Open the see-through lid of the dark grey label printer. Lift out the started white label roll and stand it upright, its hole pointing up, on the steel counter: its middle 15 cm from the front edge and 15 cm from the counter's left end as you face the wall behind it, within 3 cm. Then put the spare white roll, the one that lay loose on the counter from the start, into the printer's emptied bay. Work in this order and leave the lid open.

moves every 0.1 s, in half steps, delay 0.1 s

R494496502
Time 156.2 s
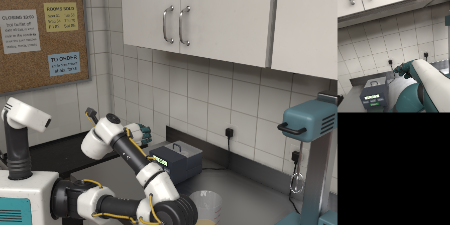C518 R464616531492554584591469529096t515488623i521606624m504606625r487607622l472604602e500632438

R494490502e508498509
R494474500e507482505
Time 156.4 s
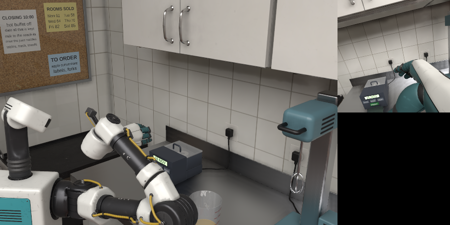C518 R464616530492554584591469529096t515488623i521606624m504606625r487607622l472604602e500632438

R494456500e504460499
R493442501e499444490
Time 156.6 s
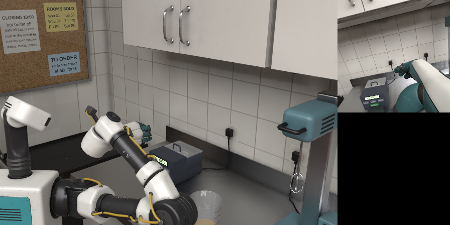C518 R465613530492554584591469529096t515488623i521606624m504606625r487607622l472604602e500630437

R493438504e493434482
R493442504e495438488
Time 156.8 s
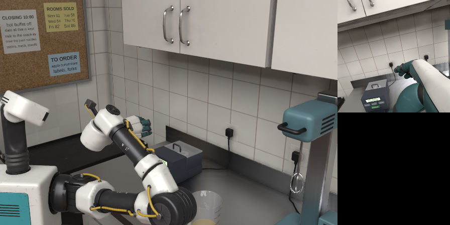C518 R465608530492553584591469529096t515488623i521606624m504606625r487607622l472604602e499624435

R494454505e513450510
R494474508e529472531
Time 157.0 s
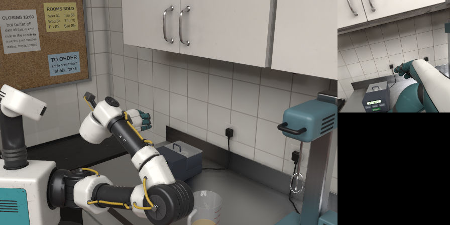C518 R464602530492553584591469529096t515488623i521606624m504606625r487607622l472604602e497617432

R495490510
hold
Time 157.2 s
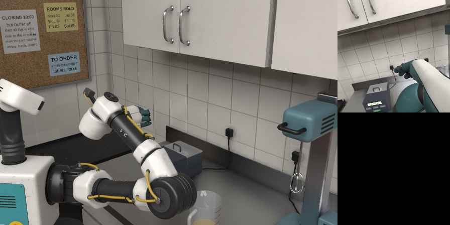C518 R464600530492553584591469529096t515488623i521606624m504606625r487607622l472604602e499613434

hold
hold
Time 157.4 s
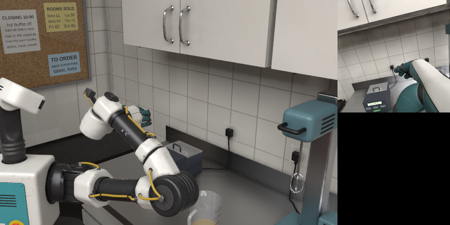C518 R465601531492554584591469529096t515488623i521606624m504606625r487607622l472604602e500613436

hold
R491490508501498502500t500506501i500494501m500493500r500493500l500495503
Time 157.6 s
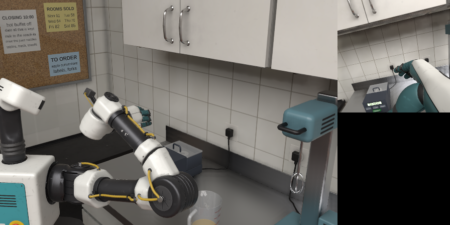C518 R465601530492554584591469529096t515488623i521606624m504606625r487607622l472604602e499613435

R488480513505494506500t500512501i500488501m500488500r500488500l500491505
R480456523515488514500t500513501i500486501m500488500r500488500
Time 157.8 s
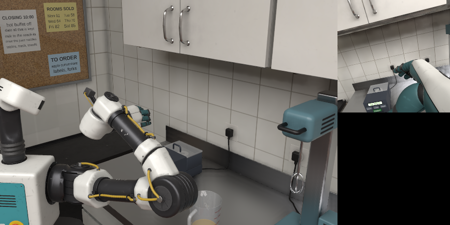C518 R464600531491553584591469529096t515491624i521602625m504603625r488603622l472602604e499613435

R472432532524480522500t500513500i500488500m500488500r500488500l501490504
R467408539531474526500t500512500i500489500m500488500r500488500l501490503
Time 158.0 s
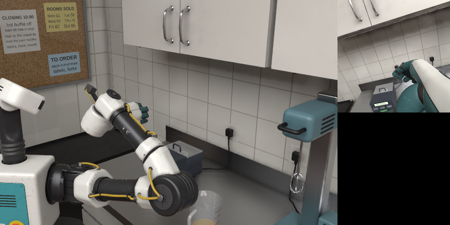C518 R462595533484548587591473532078t515500624i521592626m504594625r488595622l472596607e500613436

R464396541535470528500t500512500i500489500m500488500r500488500l501491502
R467386539539468527500t500513500i500489500m500488500r500488500l500486501
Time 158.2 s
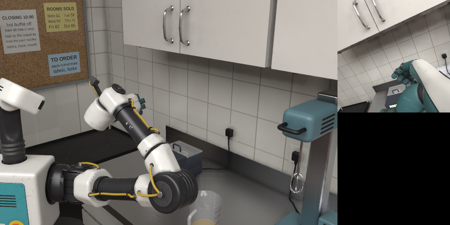C518 R459586537472536589590477538064t515508624i521585626m504587625r488587622l473589609e499611436

R471384533542468527500t500501500i500500499m500499500r500494500l500494500
R475382527545466525500t500510499i500496499m500498499r500495500l500494500
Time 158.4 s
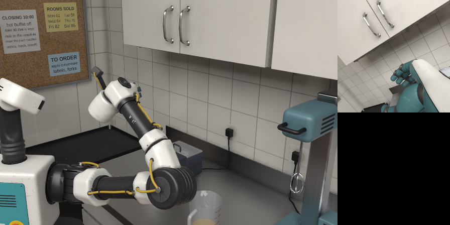C518 R456575540460522589587480544050t515515624i521579626m504580625r488580622l473581610e499609436

R480380520546464523500t500502500i500496500m500495500r500496500l500498500
R484380512550462521500t500503500m500495500l500497500
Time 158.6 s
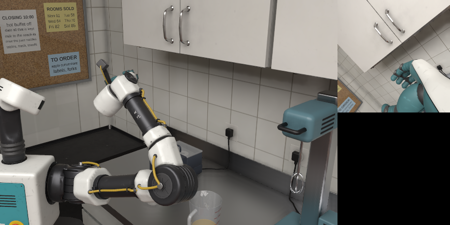C518 R454564542449505586584480551048t515517624i521579625m504581625r488578622l473579609e499608438

R491378505551460519500t500501500m500496500
R497380497555456518500t501511498i500495499
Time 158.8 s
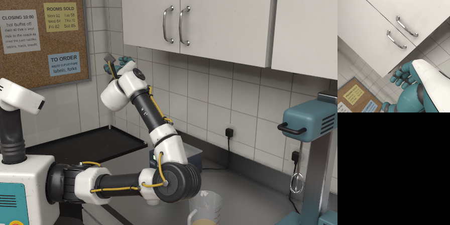C518 R453552543439488578578476557043t515518624i521575625m504576625r488575622l473577609e502609442

R506382492560456517500t502523495i500490498m500495499
R514402488560458514500t500503500i500497500m500498500
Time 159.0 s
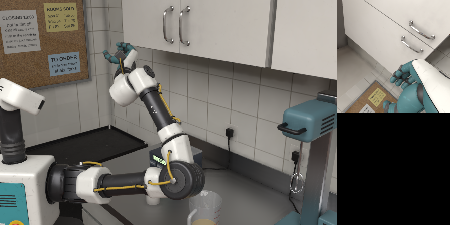C518 R453540541429471565571469564035t516524623i521573625m504576625r488575622l473577609e505611448

R517420486556462513500t499491502i500504501
R521436487551466514500m500501501e533566627
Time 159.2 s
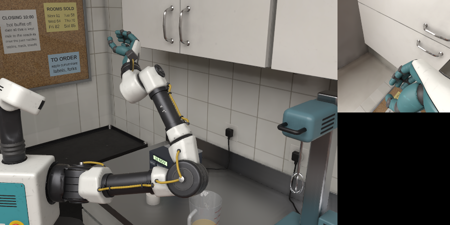C518 R454532540425460552566462565022t516534622i521568624m504573625r488575622l473577609e509615456

R523452493547470512500e510526557
R520464493543472510500i500501500m500501500e505520543
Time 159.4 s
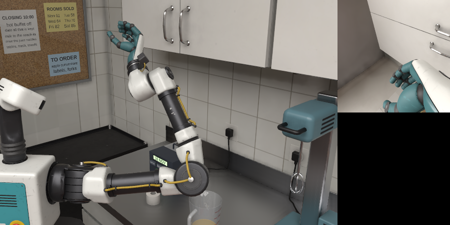C518 R458525537421447532559452565038t515521624i521574625m504574625r488575622l473577609e513622470

R518472490539474509500
R520480499539474511500
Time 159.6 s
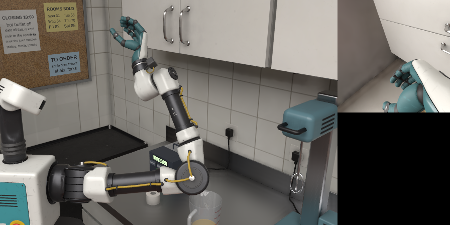C518 R460522535420442516554444563040t515519625i521574625m504574625r488575622l473577609e514623473

R528490511541474514500
R531498518543472516500
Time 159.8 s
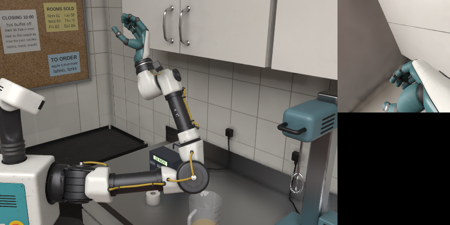C518 R462521534422438501551438559040t515519625i521574625m504574625r488575622l473577609e514628483

R529512525544468520500
R526526533548462525500
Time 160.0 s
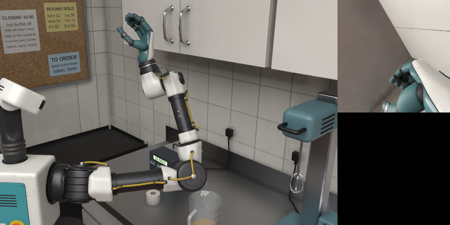C518 R465521535425435489550433556040t515519625i521574625m504575625r488575622l473577609e513634496

R522544550549456529500
R512558566547452533500
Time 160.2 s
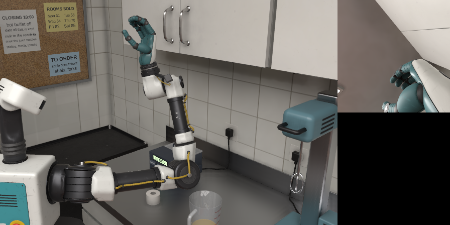C518 R469524538435433465548428550040t515519625i521574625m504575625r488575622l473577609e508641510

R501568575543446534500
R491576579537442537500
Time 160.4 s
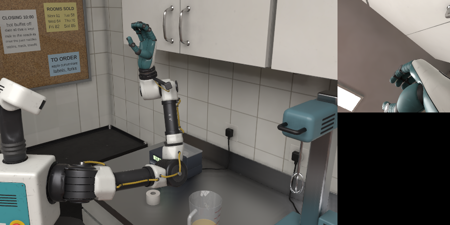C518 R471531544450433445549426546040t515519625i521574625m504575625r488575622l473577609e498648526

R485584581534436537500
R485588581531432539500
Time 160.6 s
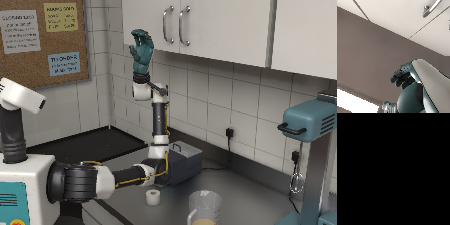C518 R471539551470436429548426547040t515519625i521574625m504575625r488575622l473577609e484654539

R488588579528432539500
R497590576525432539500
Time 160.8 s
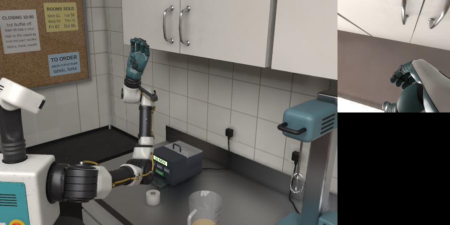C518 R471548559496442419547427550040t515519625i521574625m504575625r488575622l473577609e469659548

R506590571524434537500
R516590571521436537500
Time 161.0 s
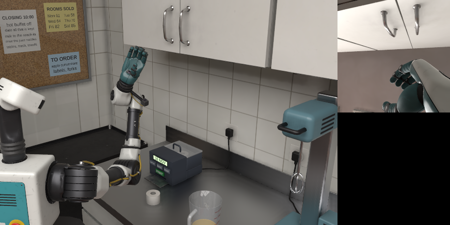C518 R472557567521450416544429554040t515519625i521574625m504575625r488575622l473577609e456662552

R521586567520442536500
R525586566520446536500
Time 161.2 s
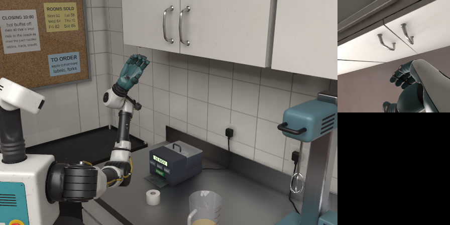C518 R475567574544459420541430558040t515519625i521574625m504575625r488575622l473577609e447665554

R526586564521450537500
R528586563520452536500
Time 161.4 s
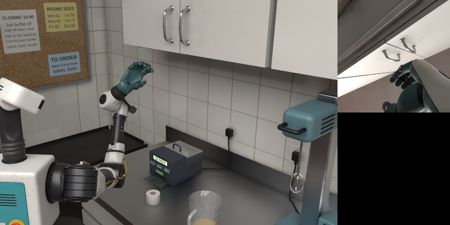C518 R479576581562471427539431561040t515519625i521574625m504575625r488575622l473577609e441666554

R531586560520456536500
R532588559519458537500
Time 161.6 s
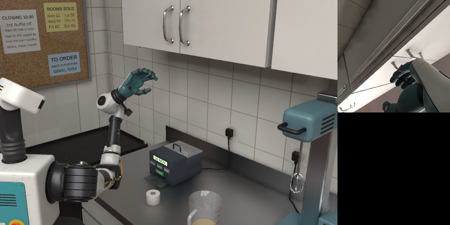C518 R481583586572481434538431562040t515519625i521574625m504575625r488575622l473577609e437668554

R531588558520462538500
R531588558520462538500
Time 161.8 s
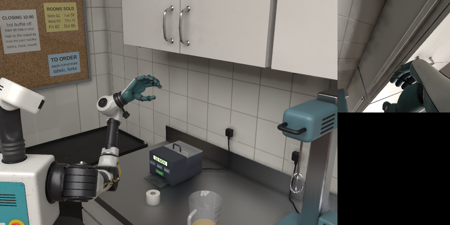C518 R486594594584497446538432563040t515519625i521574625m504575625r488575622l473577609e435669553

R531590558521464540500
R530592556521466540500
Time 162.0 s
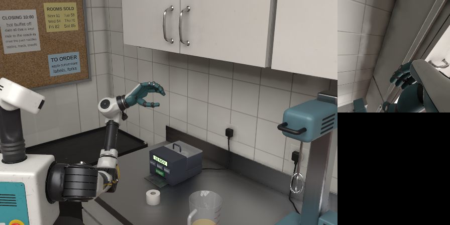C518 R490604600590512457539433563040t515519625i521574625m504575625r488575622l473577609e434671552

R527592556522468541500
R527592556524468543500
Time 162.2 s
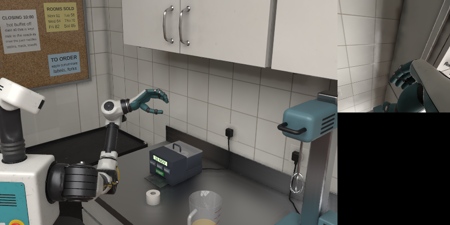C518 R493614606591527469541434562040t515519625i521574625m504575625r488575622l473577609e434672552

R527592553525470544500
R527592553526472549500
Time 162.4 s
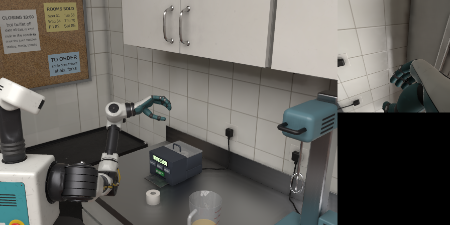C518 R496624612589542481544435562040t515519625i521574625m504575625r488575622l473577609e435673551

R526592554529472552500
R523592557531470555500
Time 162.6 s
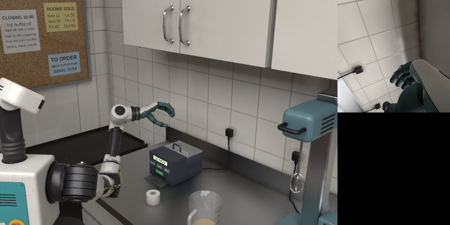C518 R499634618582557493549437560040t515519625i521574625m504575625r488575622l473577609e437675550

R520590554534472558500
R516578549535472559500
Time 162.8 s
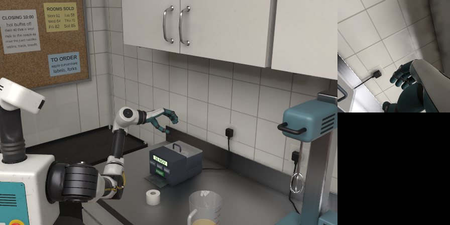C518 R501644624570571507555440559040t515519625i521574625m504575625r488575622l473577609e440676549

R511564543531476555500
R505540530522482541500
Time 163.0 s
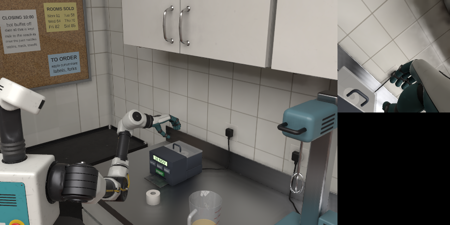C518 R502653630553582522561445557040t515519625i521574625m504575625r488575622l473577609e444677547

R500520516514490525500
hold
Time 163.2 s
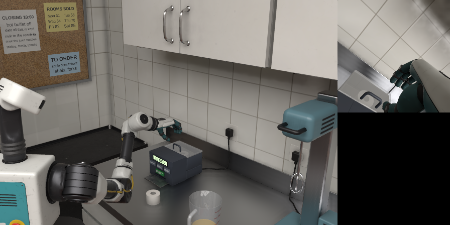C518 R502657633541586530565450557040t515519625i521574625m504575625r488575622l473577609e448678546

R497498500503498503500
hold
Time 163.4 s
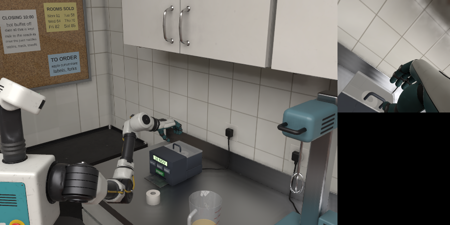C518 R502657633538587532566450557040t515519625i521574625m504575625r488575622l473577609e449678545

hold
hold
hold
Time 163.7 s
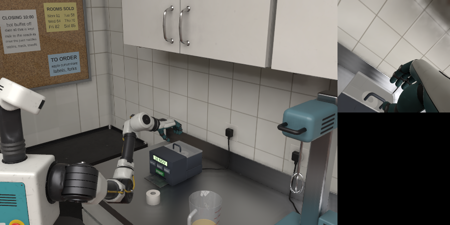C518 R502657634538587532566450557040t515519625i521574625m504575625r488575622l473577609e449678545

R497496497
R496494495
hold
R496494495
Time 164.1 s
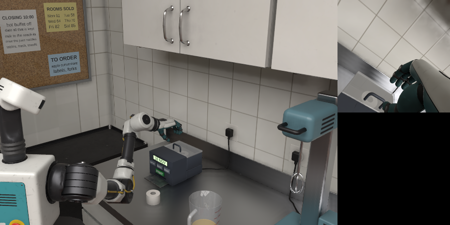C518 R502657633538587532566450557040t515519625i521574625m504575625r488575622l473577609e449678545

hold
hold
hold
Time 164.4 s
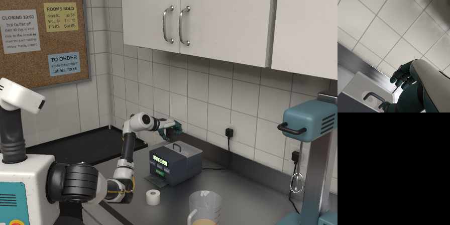C518 R502657633538587532566450557040t515519625i521574625m504575625r488575622l473577609e449678545

R500504503t500506500i500495500m500495500r500495500l500490500
R505514506
R512530511t500506500i500495500r500495500l500496500
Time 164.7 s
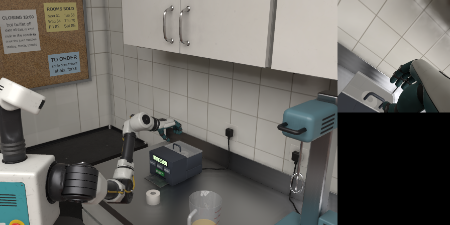C518 R502657633538587532566450557039t515520625i521573625m504574625r488574622l473575609e449679545

R516540515t500505500i500495500m500495500r500495500l500498500
R518544518t500504500i500495500m500495500r500495500
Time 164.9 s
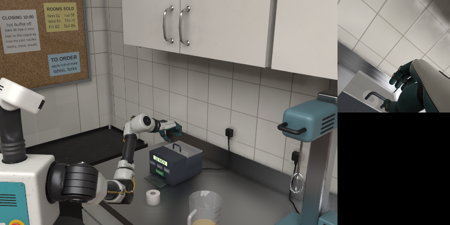C518 R503659634538587532566450557031t515524625i521570625m504570625r488571622l473568609e450679545

R517542517502500499500t500501500i500499500m500500501
R515534514t500506498i500497499m500499499
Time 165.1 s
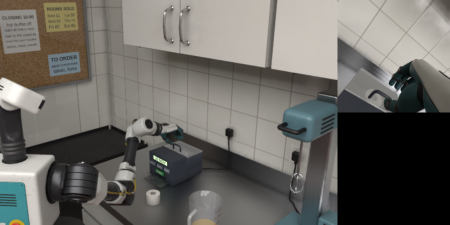C518 R505665636538587532566451557025t515527625i521567625m504567625r488567622l472568610e451680544

R511528509t500501500i500499500m500499500
R507516505t500505499i500497500
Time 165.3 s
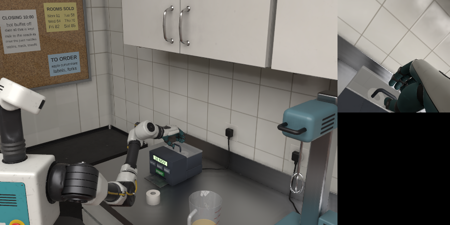C518 R507669638538587532566450557023t515528624i521566625m504567625r488565622l472568610e452681543

R503510503t501507498i500496499m500497499
R500502500t500499500i500501500m500499500
